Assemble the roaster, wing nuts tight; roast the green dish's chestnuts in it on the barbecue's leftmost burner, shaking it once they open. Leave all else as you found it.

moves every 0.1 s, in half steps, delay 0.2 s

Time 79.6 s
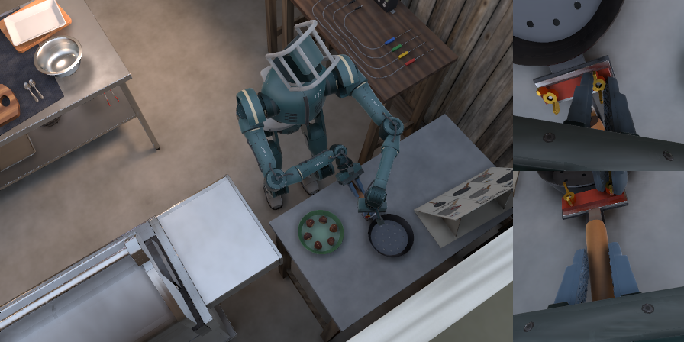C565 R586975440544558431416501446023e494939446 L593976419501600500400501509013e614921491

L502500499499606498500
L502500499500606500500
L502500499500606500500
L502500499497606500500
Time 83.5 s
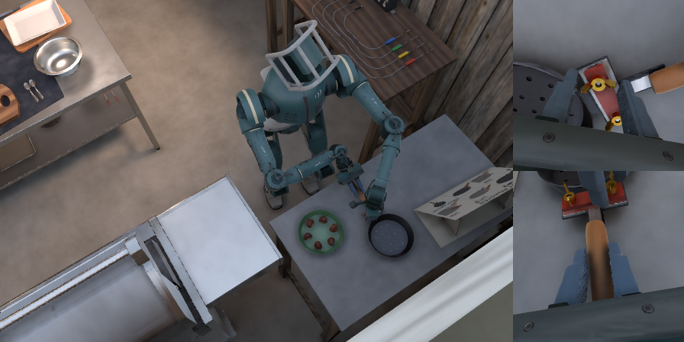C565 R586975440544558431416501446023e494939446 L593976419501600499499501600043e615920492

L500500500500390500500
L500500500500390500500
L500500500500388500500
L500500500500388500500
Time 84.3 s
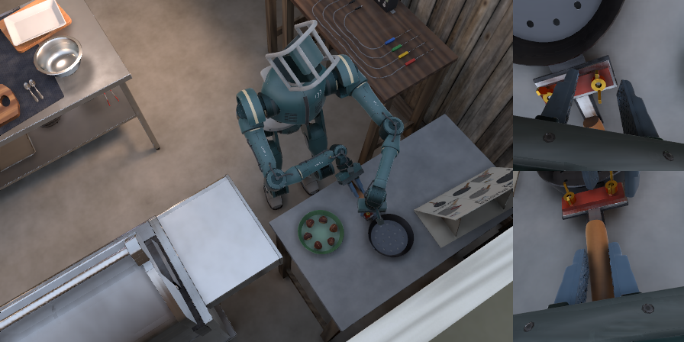C565 R586975440544558431416501446023e494939446 L593976419501600500401501489043e614921491

L500502500498388501500e500514500
L502500499498388501500
L502500499501390502500
L500500500501390502500
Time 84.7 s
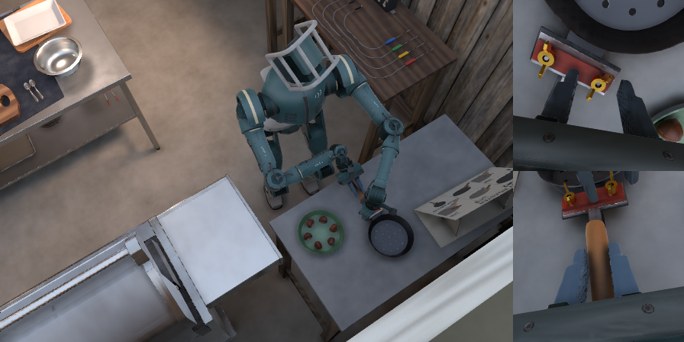C565 R586975440544558431416501446023e494939446 L593976419501600500442500419043e614922491

L500500500500388500500
L501500502500388500500
L500500500501388502500
L500500500501390502500
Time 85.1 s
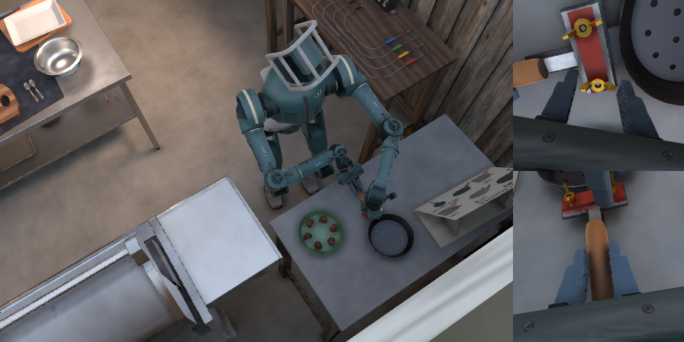C565 R586975440544558431416501446023e494939446 L593976419500600500521500402043e614924491

L500500500500398500500
L500500500500434500500
hold
hold
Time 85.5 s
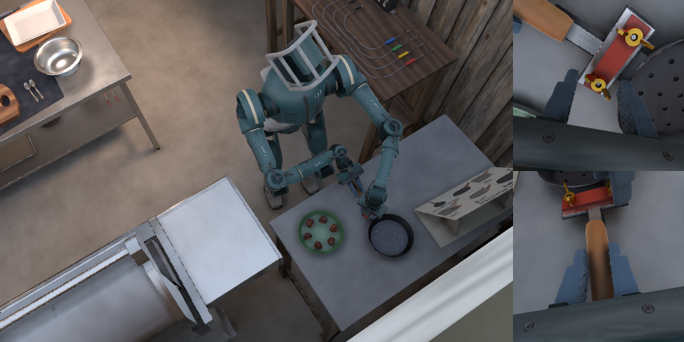C565 R586975440544558431416501446023e494939446 L593976419500600500583500444043e614925491

L500500500500500500460
L500500500500500500460
L500500500500500500460
L501500502500500500466
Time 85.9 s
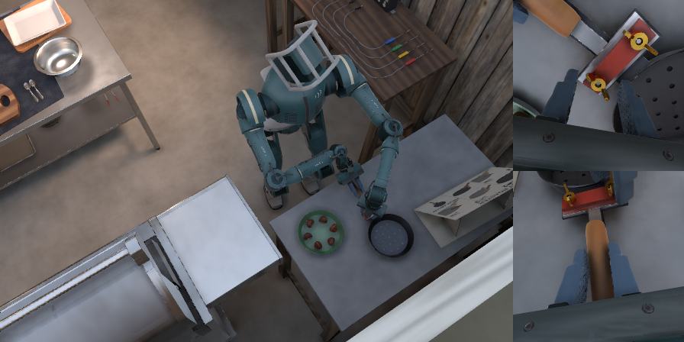C565 R586975440544558431416501446023e494939446 L593976419500600500585500448038e614925491

hold
hold
hold
hold
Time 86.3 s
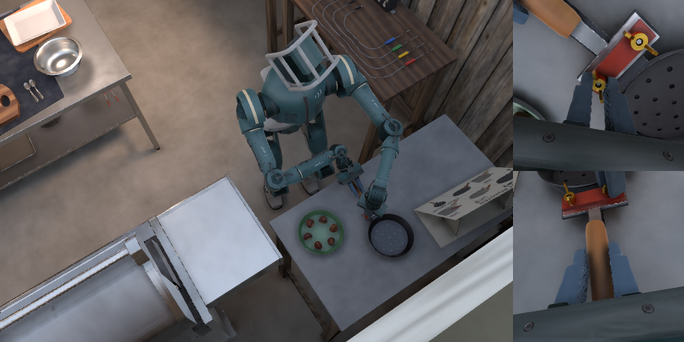C565 R586975440544558431416501446023e494939446 L593976419500600500585500448013e614925492

L500500500500508500500
L500500500500548500500
L500500500500588500500
L500500500500608500500
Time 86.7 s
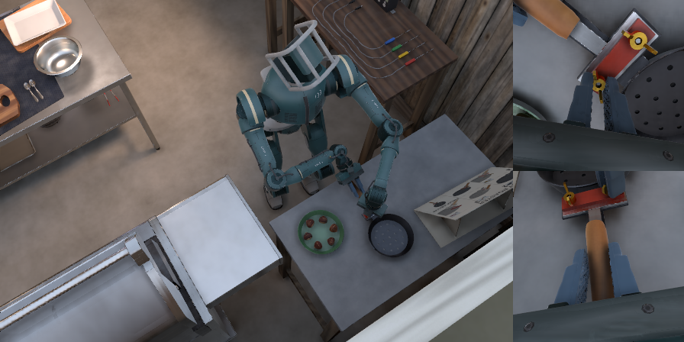C565 R586975440544558431416501446023e494939446 L593976419500600500582500442013e614925492

L500500500500612500500
L500500500499612498500
L500500500499610498500
L500500500499610498500
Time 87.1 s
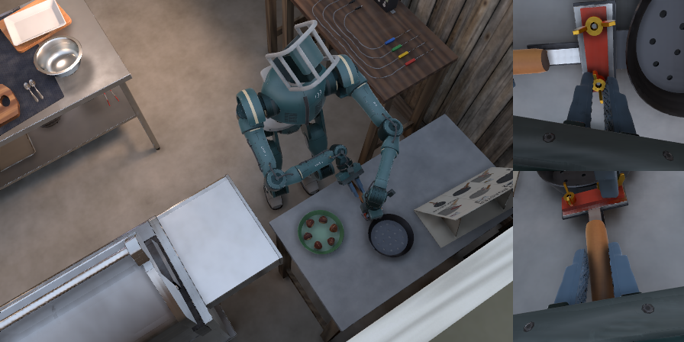C565 R586975440544558431416501446023e494939446 L593976419500600501516501401013e614924491

L500500500500612500500
L500500500500612500500
L500500500500612500500
L500500500499612498500
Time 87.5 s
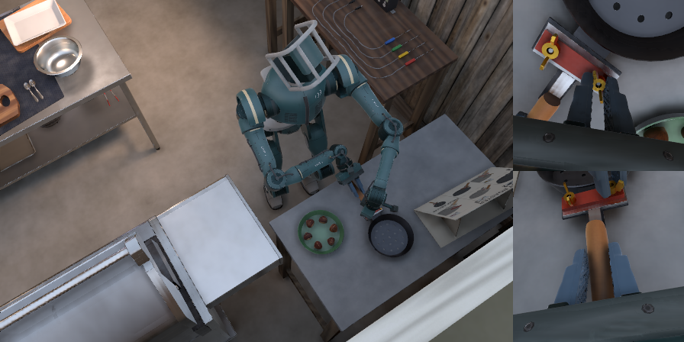C565 R586975440544558431416501446023e494939446 L593976419500600501438501422013e614923491

L500500500499612498500
L502500499500612500500
L502500499500612500500
L500502500499610498500
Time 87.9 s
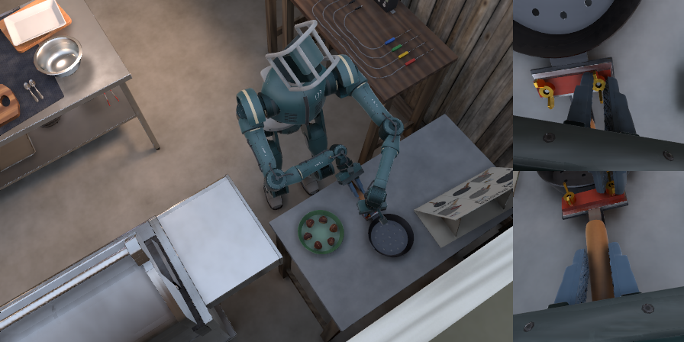C565 R586975440544557431416501446023e494939446 L593976419501600500400501494013e614922491

L500502500499610498500
L502502499500612500500
L502502499500612500500
L500502500498612501500
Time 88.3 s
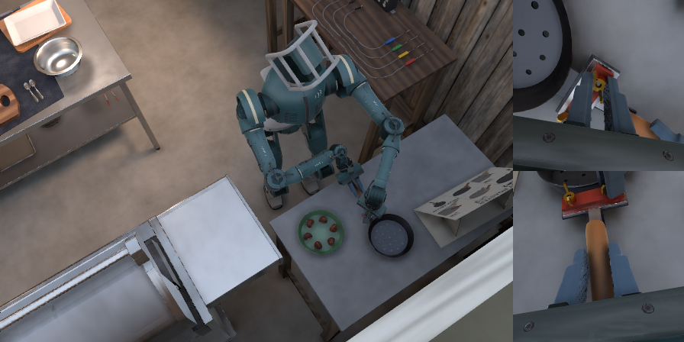C565 R586975440544557431416501446023e494939446 L593976419501600500428501570013e614921491

L500502500497612500500
L500502500499610498500
L500502500500612500500
L500502500500612500500
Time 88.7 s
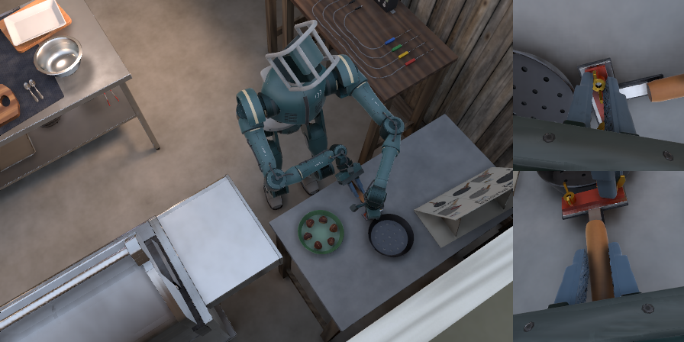C565 R586975440544557431416501446023e495939446 L593976419501600499504501600013e615921492

L500502500500612500500
L500502500500612500500
L500502500500612500500
L500502500498610501500
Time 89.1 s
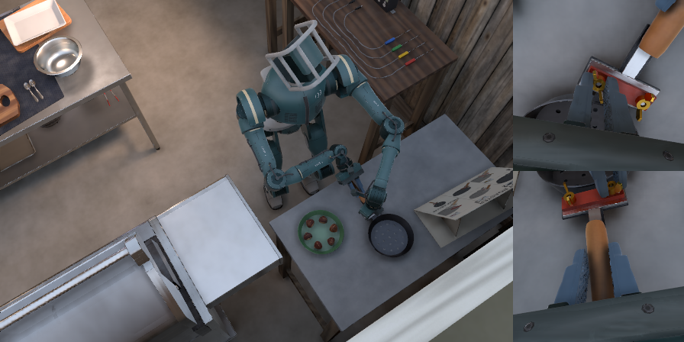C565 R586975440544558431416501446023e495939446 L593976419500600500577500564013e615920491

L500502500498602501500
L500502500500566500500
L500502500500524500500
hold
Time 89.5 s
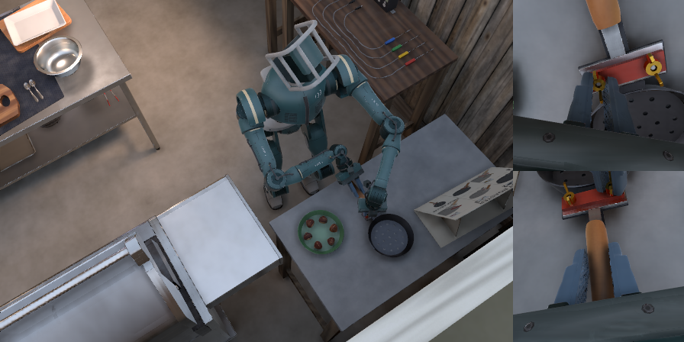C565 R586975440544558431416501446023e495939446 L593976419500600500600500493013e615920491

hold
L500502500500500500530
hold
hold
hold
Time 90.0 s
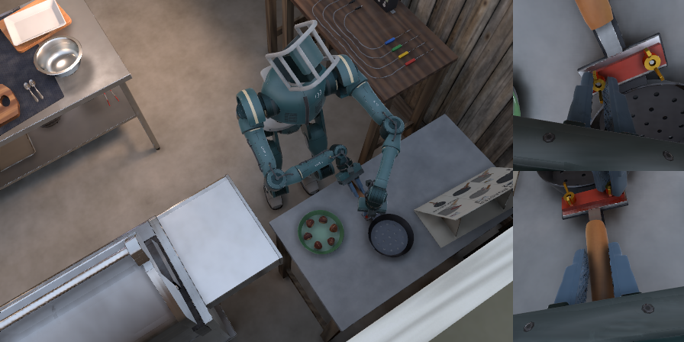C565 R586975440544558431416501446023e495939446 L593976419500600500599500489013e615920491

hold
hold
L500498500500474500500
L502498499500430500500
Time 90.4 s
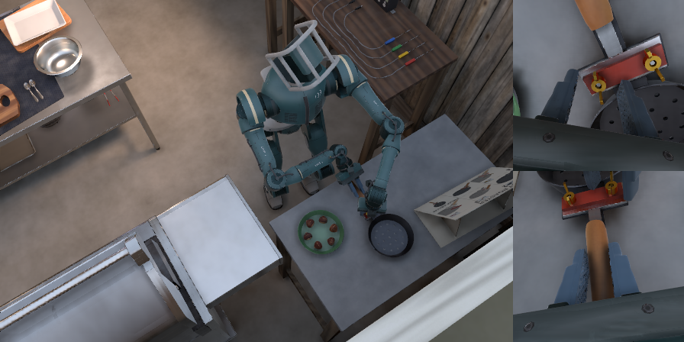C565 R586975440544558431416501446023e495939446 L593976419500600500599500489043e615920491

L502500499500400500500
L500500500500390500500
L500500500500390500500
L500500500500390500500
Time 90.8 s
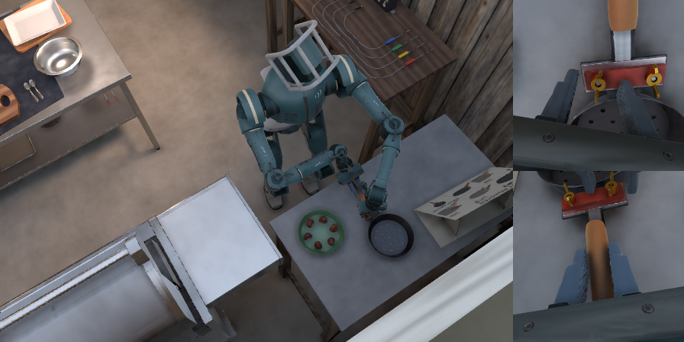C565 R586975440544558431416501446023e495939446 L593976419500600500595500532043e615920491

L500502500498388501500
L500500500498388501500
L503500500500388500500
L500500500501390502500
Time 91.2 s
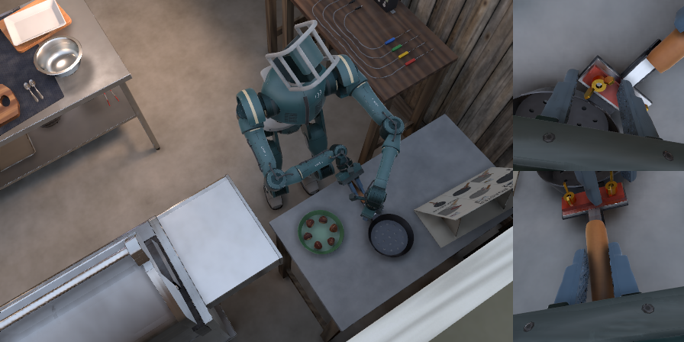C565 R586975440544558431416501446023e495939446 L593976419500600499540501592043e615920492

L500500500501390502500
L500500500500388500500
L500500500500388500500
L500500500500390500500
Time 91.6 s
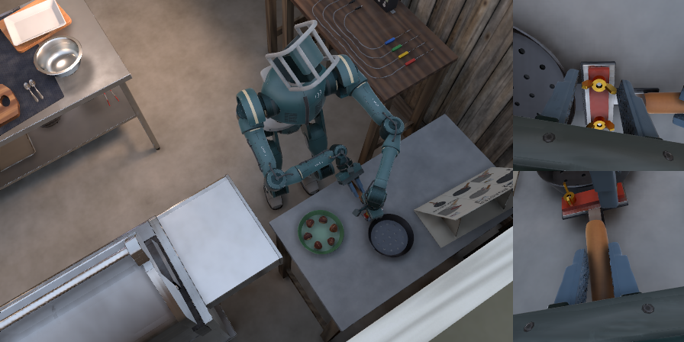C565 R586975440544558431416501446023e494939446 L593976419501600500459501591043e615921491

L501500502500390500500
L501500502500388500500
L501502502500388500500
L500502500500388500500
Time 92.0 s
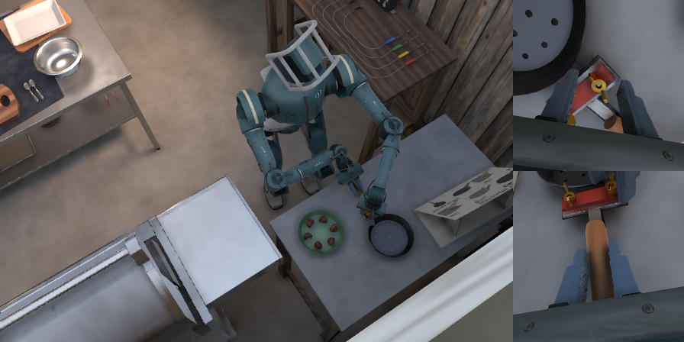C565 R586975440544558431416501446023e494939446 L593976419501600500405501531043e614921491

L500500500500390500500
L500500500498390501500
L500500500500388503500
L500500500501388502500
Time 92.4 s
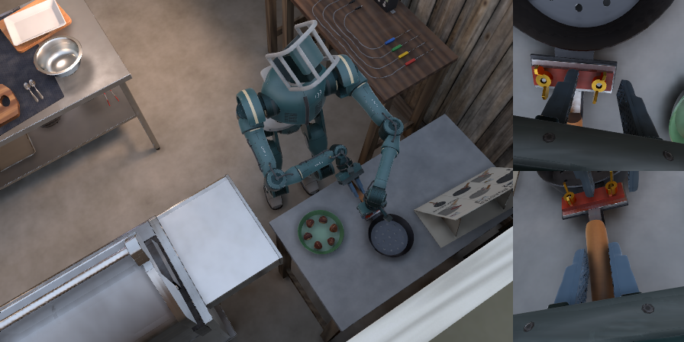C565 R586975440544558431416501446023e494939446 L593976419501600500413501450043e614922491

L499500498500390500500
L500500500500390500500
L501500502500388500500
L500500500501388502500
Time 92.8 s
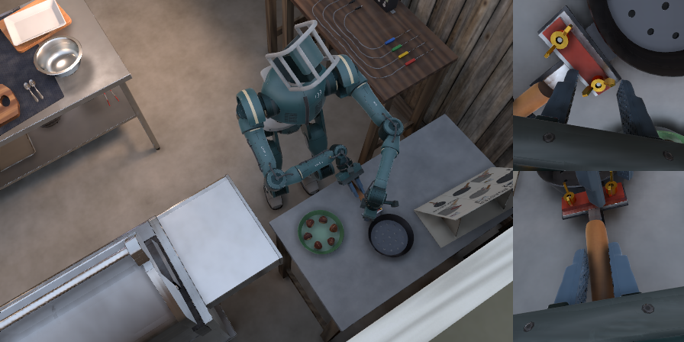C565 R586975440544558431416501446023e495939446 L593976419500600500479500402043e614923491

L500500500501388502500
L500500500501388502500e497512500
L500500500500414500500
L500500500500458500500
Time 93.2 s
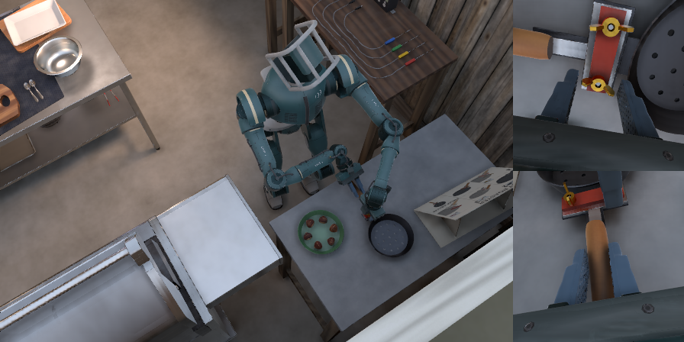C565 R586975440544558431416501446023e494939446 L593976419500600500559500419043e614923491

hold
hold
L502500499500502500460
L502500499500500500460
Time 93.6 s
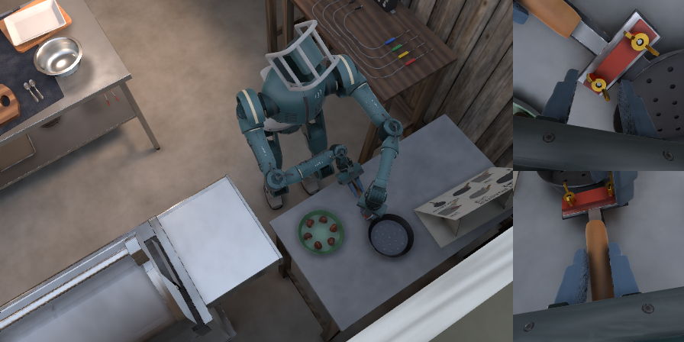C565 R586975440544558431416501446023e494939446 L593976419500600500586500448043e614925491

L500500500500500500460
L500500500500500500467
hold
hold
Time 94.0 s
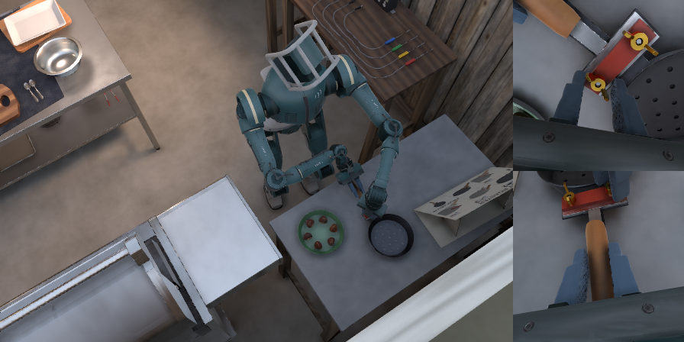C565 R586975440544558431416501446023e494939446 L593976419500600500585500448024e614925491

hold
hold
L500500500500524500500
L501500502500566500500
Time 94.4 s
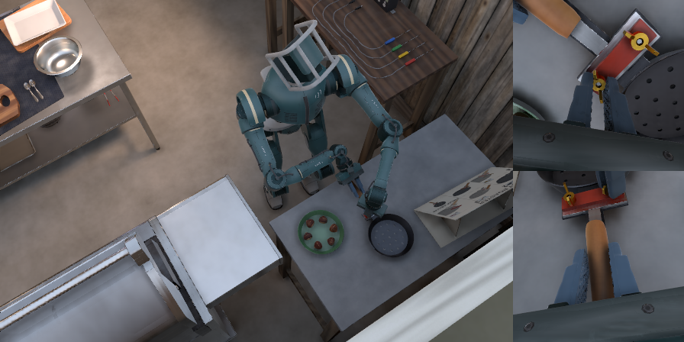C565 R586975440544558431416501446023e494939446 L593976419500600500585500448013e614925491

L501500502499596498500
L501500502499604498500
L500500500500604500500
L502500499500604500500
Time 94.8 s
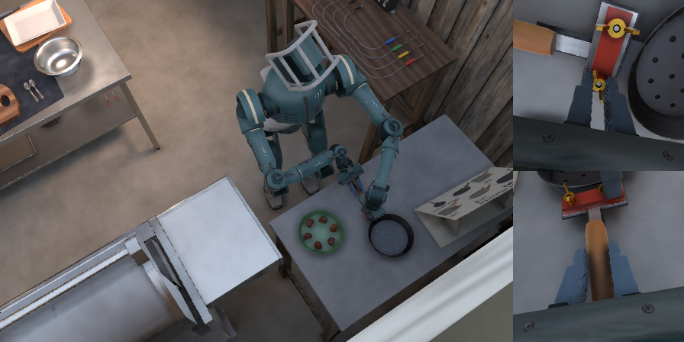C565 R586975440544557431416501446023e495939446 L593976419500600500548500412013e614924491

L502500499499606498500
L503500500499606498500
L502500499499604498500
L502500499499604498500
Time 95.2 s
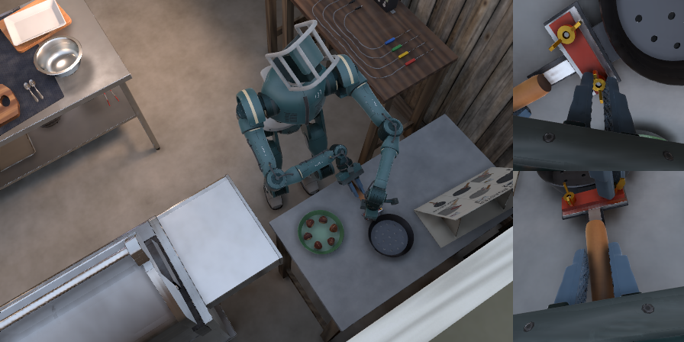C565 R586975440544558431416501446023e495939446 L593976419500600501472501404013e614923491

L502500499499606498500
L502500499499606498500
L502500499499606498500
L502500499499606498500
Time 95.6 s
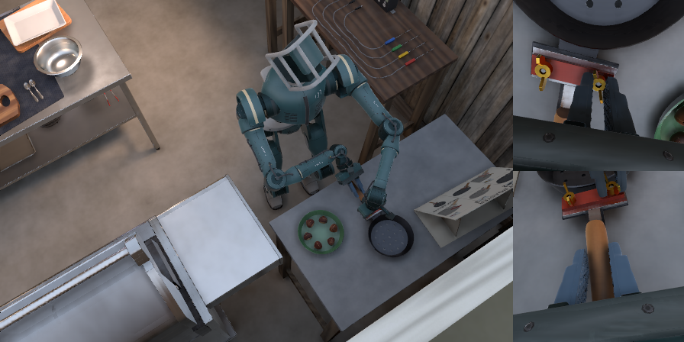C565 R586975440544558431416501446023e494939446 L593976419501600501412501452013e614922491

L502500499499606498500
L502500499499606498500
L502500499500606500500
L502500499500608500500
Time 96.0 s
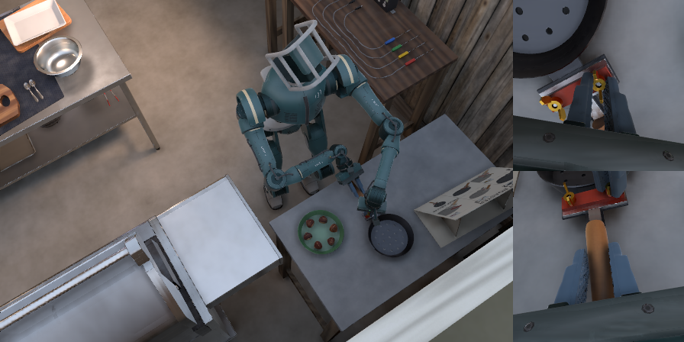C565 R586975440544558431416501446023e494939446 L593976419501600500404501527013e614921491

L500500500500608500500
L500500500500608500500
L500500500500608500500
L500500500500610500500
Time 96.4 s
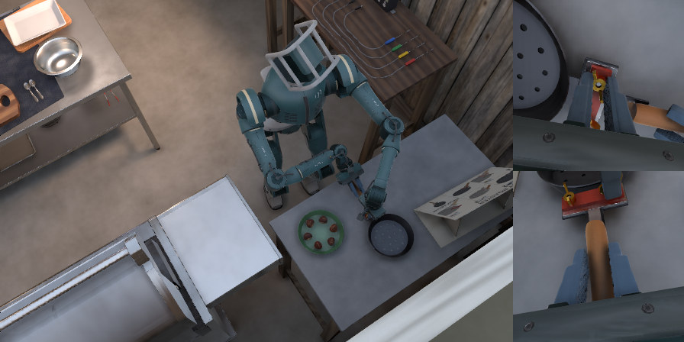C565 R586975440544558431416501446023e495939446 L593976419501600500451501587013e615921491

L500500500499610498500
L500500500499610498500
L500500500500610500500
L500500500500612500500
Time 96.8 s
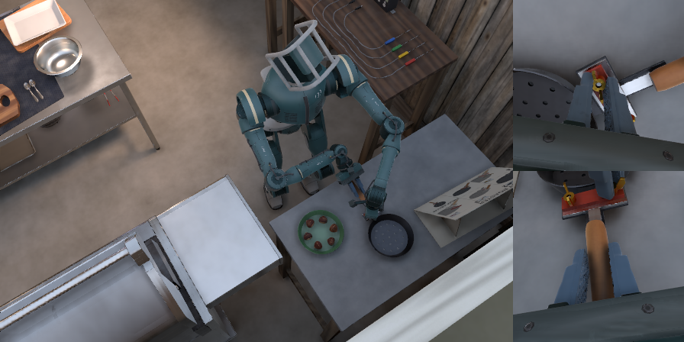C565 R586975440544558431415501447023e495939446 L593976419501600499526501597013e615920492

L500500500500612500500
L500500500499612498500
L500500500499614498500
L500500500499614498500
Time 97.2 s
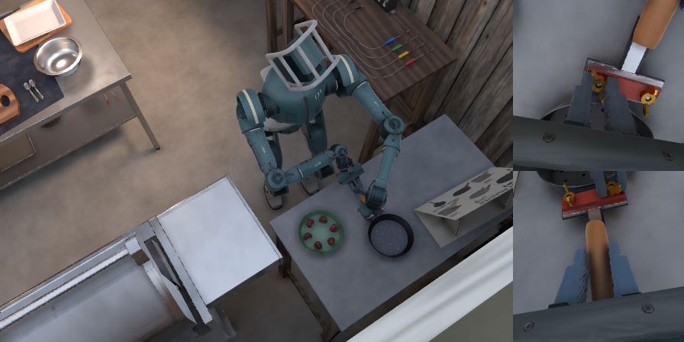C565 R586975441544558431415501447023e495939446 L593976419500600500586500550013e615920491

L500500500500590500500
L499500498500550500500
hold
hold
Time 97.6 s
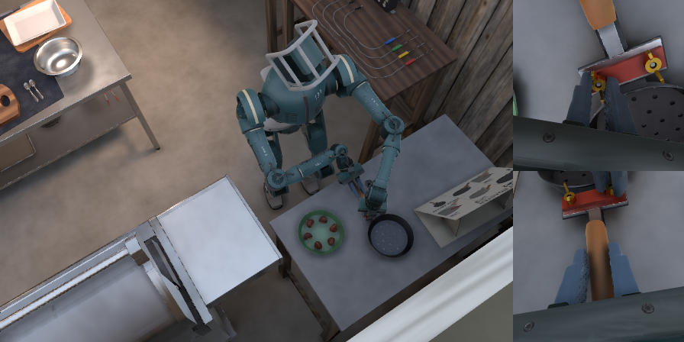C565 R586975441544558431415501447023e495939446 L593976420500600500599500488014e615920491

L500500500498510501529
hold
hold
hold
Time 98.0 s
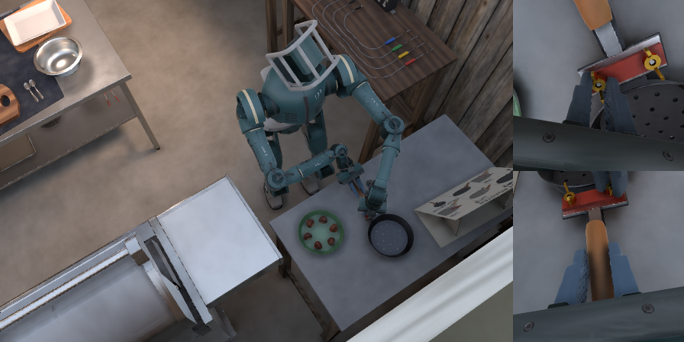C565 R586975441544558431415501447023e495939446 L593976419500600500599500486014e615920491

hold
hold
hold
L500500500
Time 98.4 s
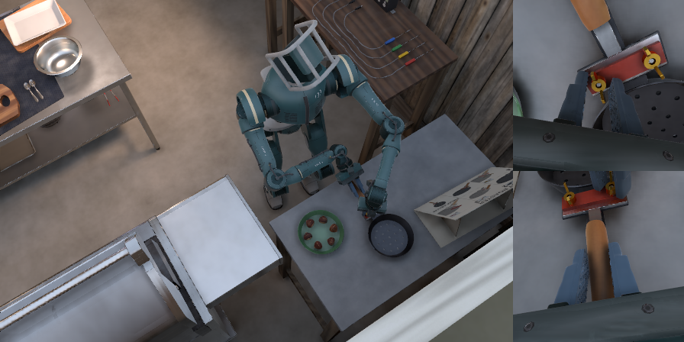C565 R586975440545558432416501446023e494939446 L593976419500600500599500484028e615920491

hold
hold
L500500500500492500500
L500500500500454500500
L500500500500412500500
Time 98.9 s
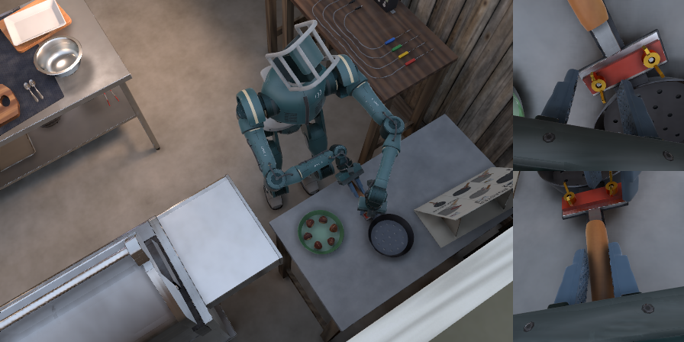C565 R586975440545558432416501446023e494939445 L593976419500600500598500482043e615920491

L500500500500394500500
L500500500500390500500
L500500500500388500500
L502500499500388500500
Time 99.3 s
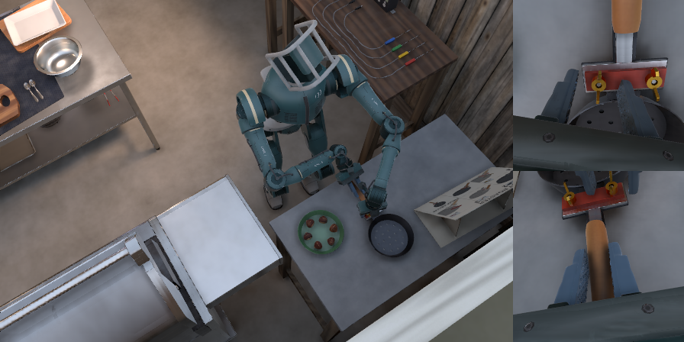C565 R586975440545558432416501446023e494939446 L593976419500600499593500536043e615920492

L500500500501390502500
L500500500501390502500
L500500500500390500500
L500500500500388500500
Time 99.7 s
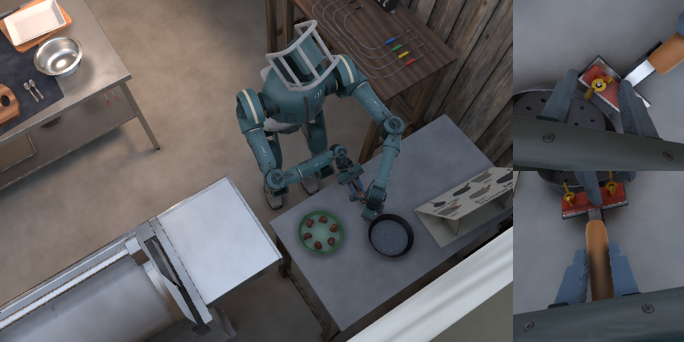C565 R586975440545558432416501446023e494939446 L593976419500600500536500593043e615920491

L501500502500388500500
L503500500500390500500
L500500500500390500500
L500500500500388500500
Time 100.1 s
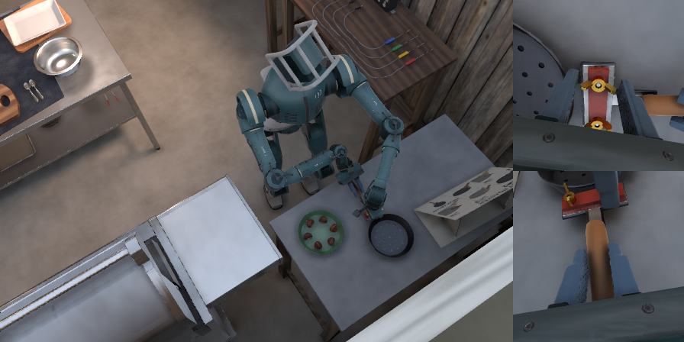C565 R586975440545558432416501446023e494939446 L593976419501600500455501589043e614920491

L500500500500388500500
L500500500500398500460
L500500500500436500460
L501500502500476500463
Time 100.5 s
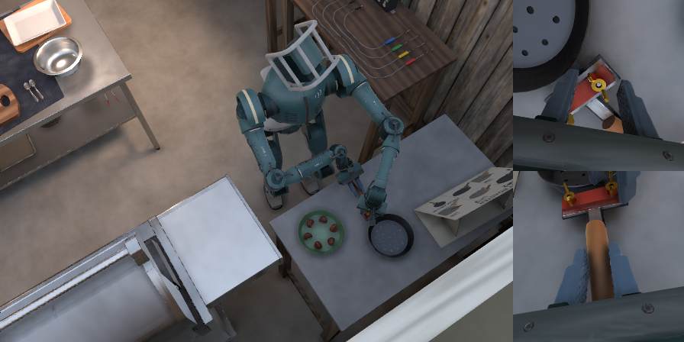C565 R586975440545558431416501446023e494939446 L593976419501600500404501527043e614921491

hold
hold
hold
L500500500500508500500
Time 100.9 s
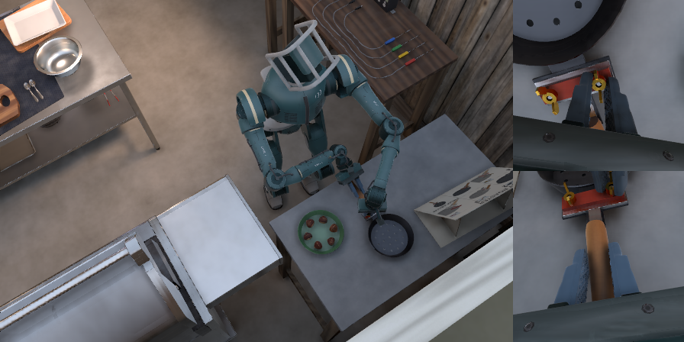C565 R586975440545558431416501446023e494939446 L593976419501600500400501498013e614921491

L500500500500546500500
L500500500500578500500
L500500500500564500500
hold
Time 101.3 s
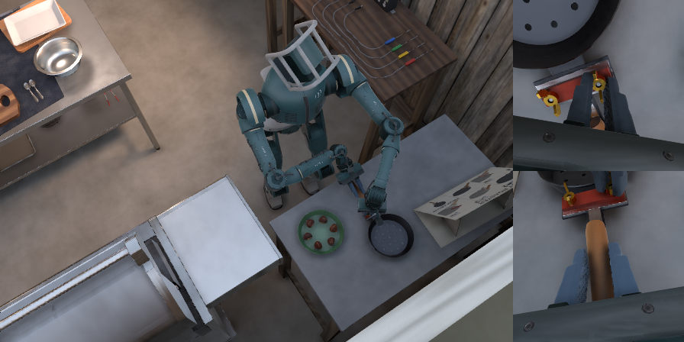C565 R586975440544558431416501446023e495939446 L593976419501600500401501510014e614921491

hold
L503500500499514498500
hold
hold
hold
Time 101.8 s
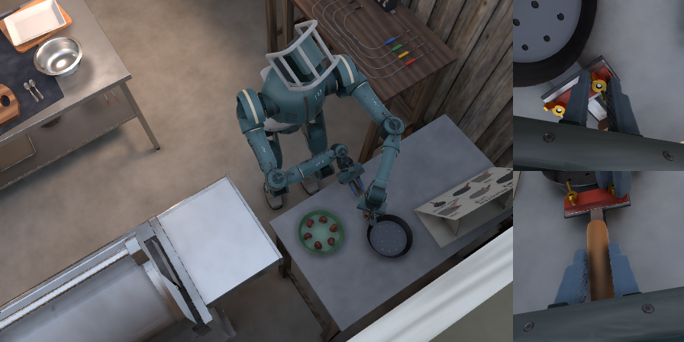C565 R587975441544557431415501447023e495940446 L593976419500600500405500533018e614921491

R495500497500496503523
hold
hold
hold
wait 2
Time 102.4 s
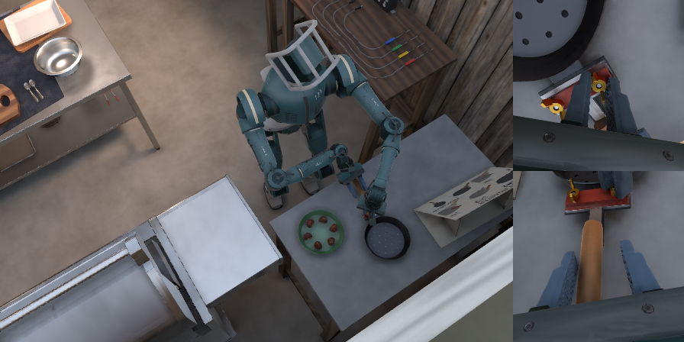C565 R587975441545558432416501445047e495939446 L593976419500600500406500535016e615921491

L503500500500506497525
hold
L503500500500506500500
hold
hold
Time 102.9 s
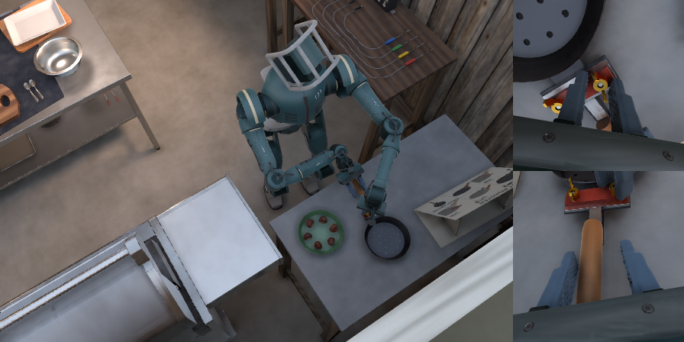C565 R586975441545558432416500445046e494939446 L593976419501600500407501536028e614921491

hold
R497494500 L499494498500500500503
R488460505 L495462494497498500500
R474428506 L489432483492496499500
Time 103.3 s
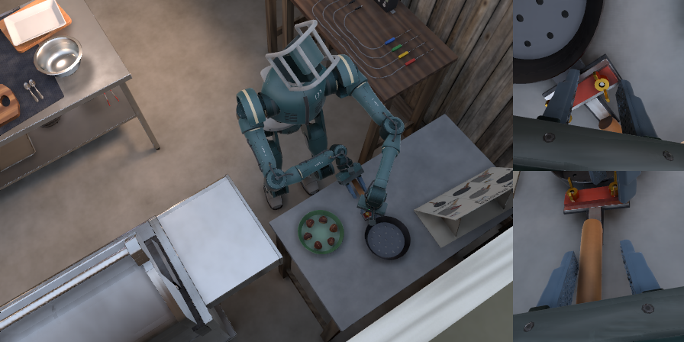C565 R586975441545558432416500445046e494939445 L593976419501600500407501538041e615921491

R444438489 L470442457480490498500
R414466465 L452474430469482500500
R391486447 L441492411460478502500
R383494441500498500500 L439496408456478503500
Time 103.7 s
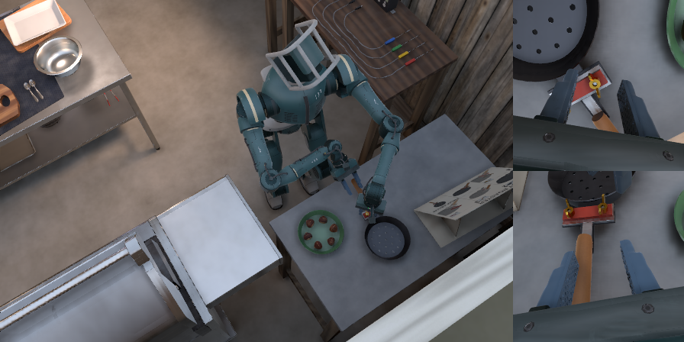C565 R577963439545558432416500445046e489934442 L589965413502599489405505532044e613916490

R382496442 L434500417455478506500
R382496442 L431504433455478509500
R383496441500500500500 L426512458455478509500
R383496441500498500500 L419518484454480510500e503538503
